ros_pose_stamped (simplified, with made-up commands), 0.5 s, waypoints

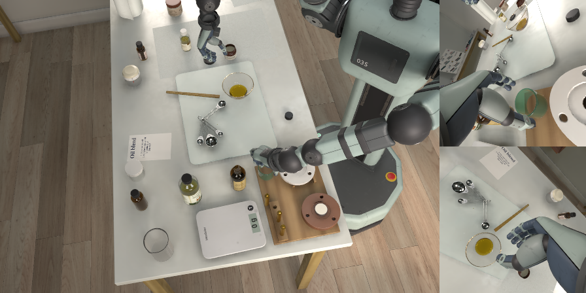R 299 -438 211, -28 49 -83, 50 -66 -56, 32, tips 13 17 104, 18 61 106, 3 61 105, -10 62 102. L 468 -127 70, -1 -1 -100, 14 99 -1, 68, tips 12 1 105, 20 -80 106, 5 -80 105, -8 -34 55. Base. Camera 977 201 1196, -36 -37 -86, -63 78 -7
right_pose: {position: {x: 0.2992, y: -0.4380, z: 0.2107}, orientation: {x: -0.909, y: -0.295, z: 0.060, w: 0.287}}
right_gripper: {position: 0.0319}
right_thumb: {thumb_x: 0.0127, thumb_y: 0.0167, thumb_z: 0.1042}
right_index: {index_x: 0.0176, index_y: 0.0611, index_z: 0.1056}
right_middle: {middle_x: 0.0034, middle_y: 0.0614, middle_z: 0.1053}
right_ring: {ring_x: -0.0104, ring_y: 0.0622, ring_z: 0.1023}
left_pose: {position: {x: 0.4682, y: -0.1266, z: 0.0699}, orientation: {x: -0.072, y: -0.997, z: 0.004, w: 0.002}}
left_gripper: {position: 0.0682}
left_thumb: {thumb_x: 0.0124, thumb_y: 0.0011, thumb_z: 0.1049}
left_index: {index_x: 0.0197, index_y: -0.0797, index_z: 0.1058}
left_middle: {middle_x: 0.0052, middle_y: -0.0797, middle_z: 0.1053}
left_ring: {ring_x: -0.0084, ring_y: -0.0338, ring_z: 0.0552}
base: {forward: 0.0000, left: 0.0000, turn_left: 0.000}

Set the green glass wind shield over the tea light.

right_pose: {position: {x: 0.2993, y: -0.4379, z: 0.2107}, orientation: {x: -0.909, y: -0.295, z: 0.060, w: 0.287}}
right_gripper: {position: 0.0322}
right_thumb: {thumb_x: 0.0128, thumb_y: 0.0160, thumb_z: 0.1045}
right_index: {index_x: 0.0176, index_y: 0.0613, index_z: 0.1056}
right_middle: {middle_x: 0.0034, middle_y: 0.0608, middle_z: 0.1048}
right_ring: {ring_x: -0.0104, ring_y: 0.0621, ring_z: 0.1023}
left_pose: {position: {x: 0.4689, y: -0.1260, z: 0.0397}, orientation: {x: -0.072, y: -0.997, z: 0.004, w: 0.003}}
left_gripper: {position: 0.0619}
left_thumb: {thumb_x: 0.0126, thumb_y: -0.0039, thumb_z: 0.1048}
left_index: {index_x: 0.0197, index_y: -0.0782, index_z: 0.1058}
left_middle: {middle_x: 0.0052, middle_y: -0.0752, middle_z: 0.1054}
left_ring: {ring_x: -0.0084, ring_y: -0.0338, ring_z: 0.0534}
